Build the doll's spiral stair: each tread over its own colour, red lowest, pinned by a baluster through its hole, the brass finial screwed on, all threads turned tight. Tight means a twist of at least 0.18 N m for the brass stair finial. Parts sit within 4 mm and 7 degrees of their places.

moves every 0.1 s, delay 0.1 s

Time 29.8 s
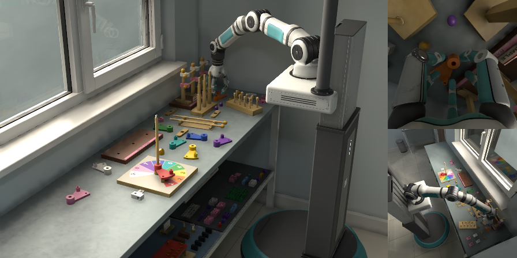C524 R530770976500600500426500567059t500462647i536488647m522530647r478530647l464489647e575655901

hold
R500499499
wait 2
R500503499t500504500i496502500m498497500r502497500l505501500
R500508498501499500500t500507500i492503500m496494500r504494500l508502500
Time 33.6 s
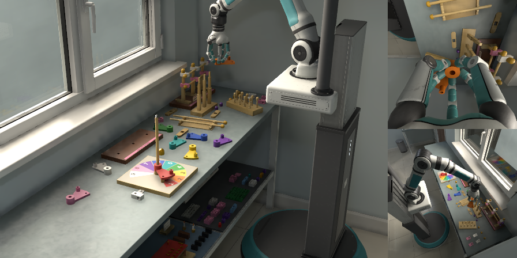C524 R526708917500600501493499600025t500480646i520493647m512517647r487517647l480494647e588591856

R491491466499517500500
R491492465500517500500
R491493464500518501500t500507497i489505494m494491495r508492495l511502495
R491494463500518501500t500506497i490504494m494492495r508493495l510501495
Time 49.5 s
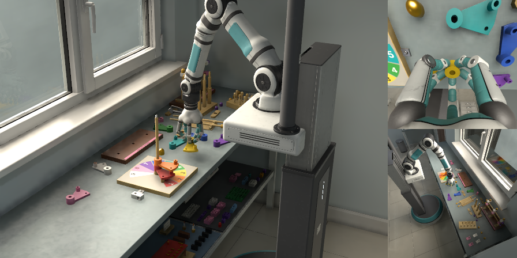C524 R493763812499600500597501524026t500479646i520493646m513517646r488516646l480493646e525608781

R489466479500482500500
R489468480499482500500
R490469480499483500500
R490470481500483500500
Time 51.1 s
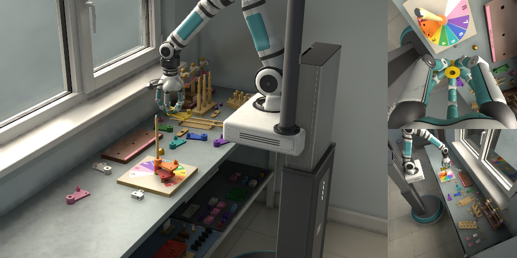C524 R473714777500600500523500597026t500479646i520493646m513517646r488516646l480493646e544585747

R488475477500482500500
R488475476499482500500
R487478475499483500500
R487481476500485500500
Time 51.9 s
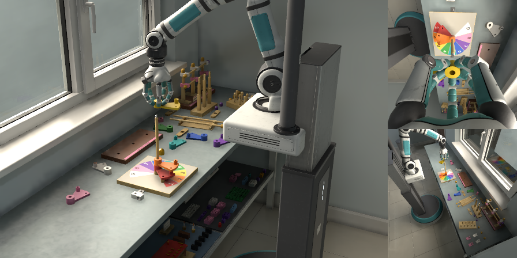C524 R463701758500600500481500598026t500479646i520493646m513517646r488516646l480493646e547584740

R499501497
hold
hold
R502499501
Rt500508496i491502496r505492496
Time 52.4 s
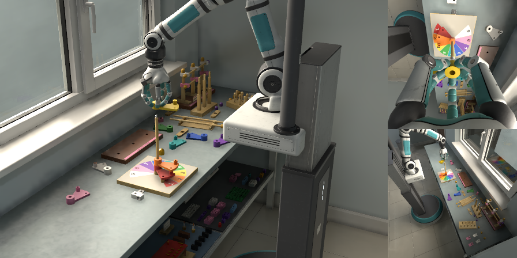C524 R462702757500600500479500598026t500479646i520493646m513517646r488516646l480493646e546584740

hold
hold
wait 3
R501505500
R500511499500500499500
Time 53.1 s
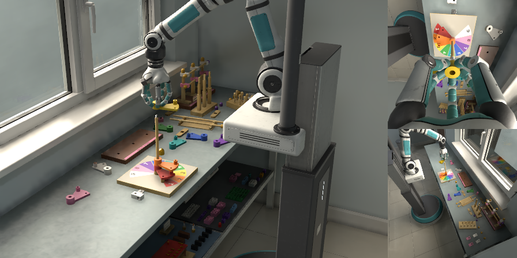C524 R462702757500600500479500598026t500479646i520493646m513517646r488516646l480493646e546584740

R500514499
R500514500
R502512501500499500500
R502509501
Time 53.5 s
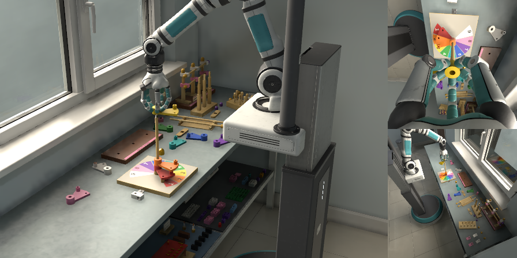C524 R462708757501600500479500598026t500479646i520493646m513517646r488516646l480493646e542585741

R501508500
R501508500
R501510500
R502511500
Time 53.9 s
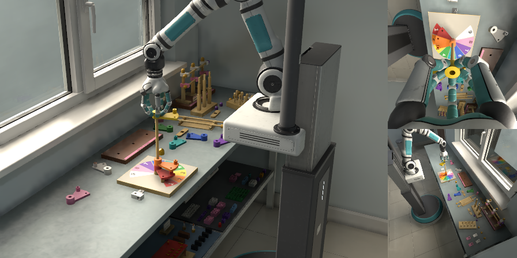C524 R462712757501600500478500598026t500479646i520493646m513517646r488516646l480493646e540586741

R502510501
R501507501
hold
R502501500
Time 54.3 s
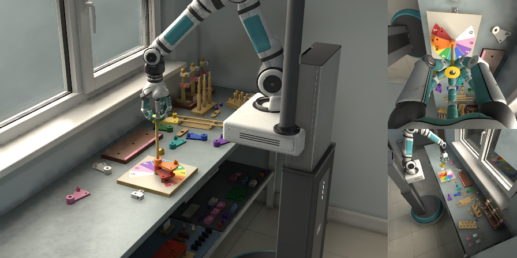C524 R462717757501600500478500598026t500479646i520493646m513517646r488516646l480493646e537587742

hold
hold
Rt500497499i492502496m501502500r506492495l498499500
Ri494502498r504494497
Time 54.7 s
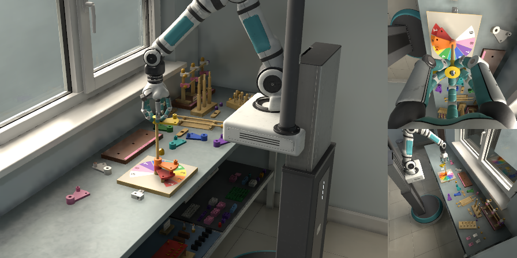C524 R462717757501600500478500598027t500478646i520493646m513518646r488516646l480493646e537587742

Rt500497500m501502500l498499500
Rt500496500m502502500l497500500
Rt500496500i493502497
Rt500495501m502502500r505495497
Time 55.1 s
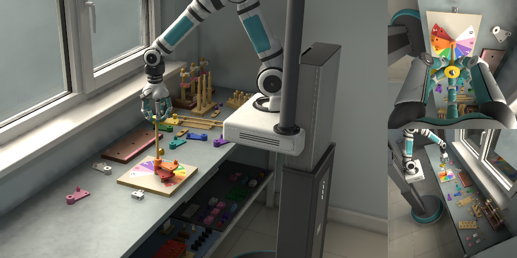C524 R462717757501600500478500598032t500473645i520493646m515520646r487516646l477492646e537587742

Rt500495501i494502497m501502500l498499500
hold
hold
hold
R501502501498500498500
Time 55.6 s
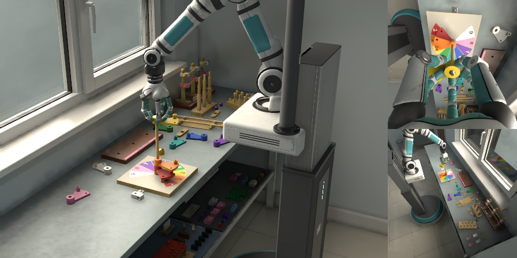C524 R462717757501600500478500598036t500469646i520493646m516522646r488516646l475491646e537587742

R501506501495500496500
R500510501493499492500
R499511502491499489500
R499512502489498488500
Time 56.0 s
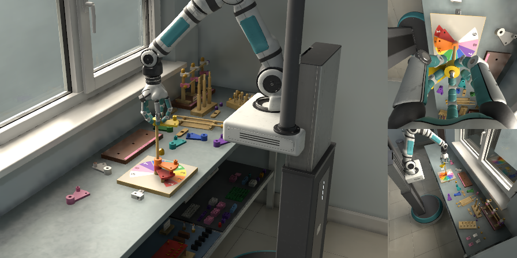C524 R461720757510599492478510597037t500469646i520493646m516522646r488516646l475491646e528592745

R500513502488498487500
R500514502488499486500
R499514502488499486500
R500515502489500487500
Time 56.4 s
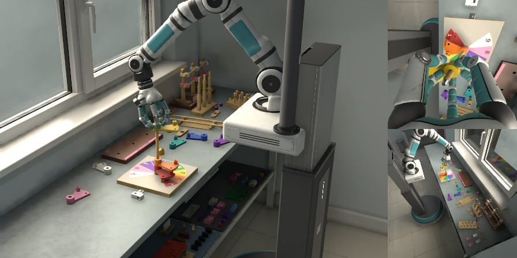C524 R461726757530592476480531593037t500468646i520493646m516522646r488516646l475491646e515603752

R500517502490500489500
R501526501494500493500
R502536500
R502539500
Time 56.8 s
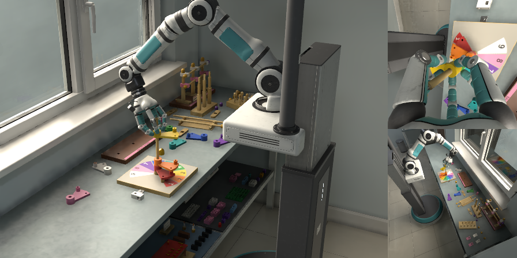C524 R461734758542584465485544589036t500468646i519492646m516522646r488516646l475491646e506612756

R502539500
R502536500
R502530500
R502521500
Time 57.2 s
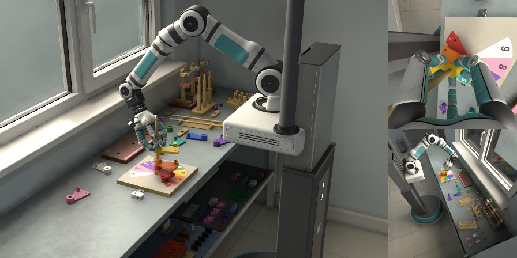C524 R461752758543583465485544588036t500468646i520493646m516522646r488516646l475491646e498624759

R502512499
R502505499
hold
R502501500m502502500l497499500
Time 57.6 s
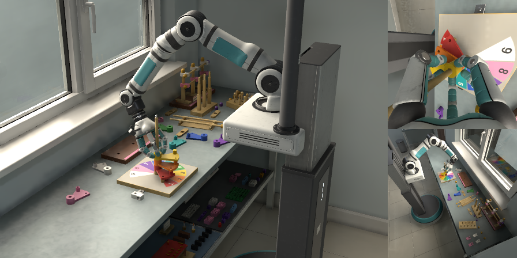C524 R461757758542584465485544589036t500468646i519492646m516522646r488516646l475491646e497626759

hold
Ri496502498m501501500r503497498l498500500
R502500499i499501500m499499500r501499500l501500500
Ri501500500r500501500
Rt500499500m499500500
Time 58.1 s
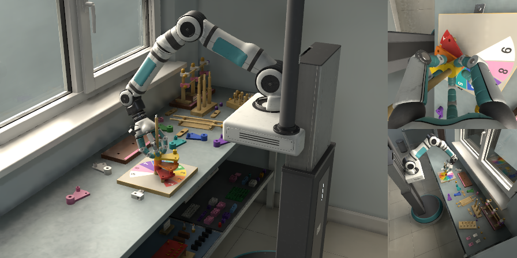C524 R461757758542584466485544589037t500468646i520492646m517523646r487515646l473491646e497626759

Rt500498500i501500500m500501500r500501500l499500500
Rt500498500i501500500m501501500r499502500
Rt500496500i503499500m502503500r498503500l497499500
Rt500493500i509497500m505506500r494509501l493498500
